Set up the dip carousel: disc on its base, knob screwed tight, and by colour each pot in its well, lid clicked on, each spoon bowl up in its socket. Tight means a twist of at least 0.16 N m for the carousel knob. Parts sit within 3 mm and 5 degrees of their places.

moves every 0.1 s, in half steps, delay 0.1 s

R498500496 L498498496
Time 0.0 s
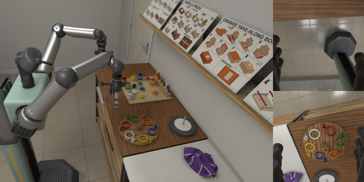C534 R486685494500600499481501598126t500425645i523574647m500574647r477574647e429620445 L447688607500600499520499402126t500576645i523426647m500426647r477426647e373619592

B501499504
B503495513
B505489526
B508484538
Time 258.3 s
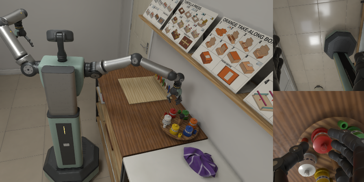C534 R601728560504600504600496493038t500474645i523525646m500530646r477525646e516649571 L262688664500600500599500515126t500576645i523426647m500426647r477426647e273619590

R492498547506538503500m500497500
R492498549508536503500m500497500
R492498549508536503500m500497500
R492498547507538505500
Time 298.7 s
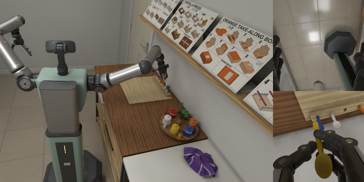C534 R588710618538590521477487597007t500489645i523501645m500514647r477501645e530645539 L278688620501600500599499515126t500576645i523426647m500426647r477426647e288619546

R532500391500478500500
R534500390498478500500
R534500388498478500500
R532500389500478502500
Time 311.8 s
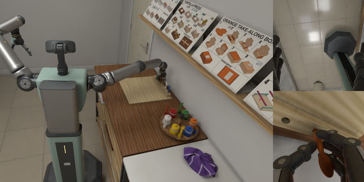C534 R592748672513590541417487555008t500489644i523504645m500514647r477505645e525672587 L278688620500600500599500515126t500576645i523426647m500426647r477426647e288619546

hold
R498496496
R497494494
hold
hold
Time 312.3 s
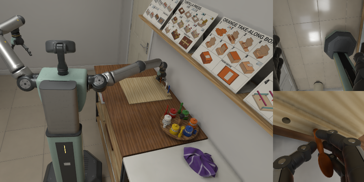C534 R592748672513590541417487555008t500489644i523504645m500514647r477505645e525671587 L278688620500600500599499515126t500576645i523426647m500426647r477426647e288619546

hold
R498476498
R494452497
R481430492500502500500
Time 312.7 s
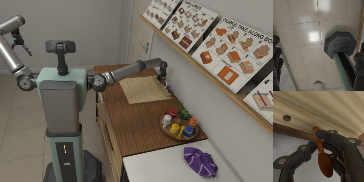C534 R592745672513590541417487555008t500489644i523504645m500514647r477505645e525671587 L278688621500600500599500515126t500576645i523426647m500426647r477426647e288619546

R472420482500504500500
R467436465500506500500
R463464449500508500500
R466480441500508500500
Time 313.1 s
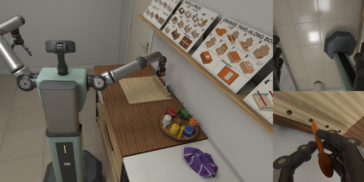C534 R586732667515590541419487558007t500489644i523504645m500514647r477505645e526659579 L277688620501600500599499515126t500576645i523426647m500426647r477426647e288619546

R484482435500506500500e529498425
R499484428498506500500e524502430
R511486421498506502500e516492432
R526486413500508502500e510486431
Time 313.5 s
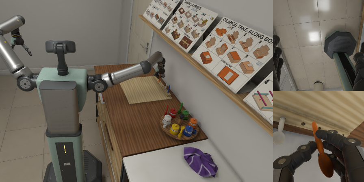C534 R584729653516590540422487561007t500489644i523504645m500514647r477505645e532658561 L278688620501600500599499515126t500576645i523426647m500426647r477426647e288619546

R539486402500510500500e507488429
R545486399500510500500e504490435
R549486403500510502500
R554488407500512502500t500505498m500490496
